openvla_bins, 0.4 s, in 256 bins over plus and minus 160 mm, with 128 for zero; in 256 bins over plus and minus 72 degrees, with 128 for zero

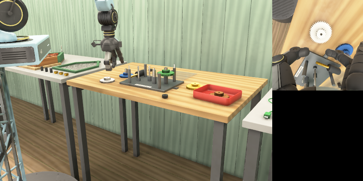R -135 -121 1413, 4 94 34, 19 -34 92, 43, tips 0 -35 158, 30 122 159, 0 32 160, -30 124 157. Base. Camera 387, -3 -95 -30

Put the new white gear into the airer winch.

109 152 149 127 117 125 73 128 128 128 128 128 128 128 128 128 128 128 128 128 128 128
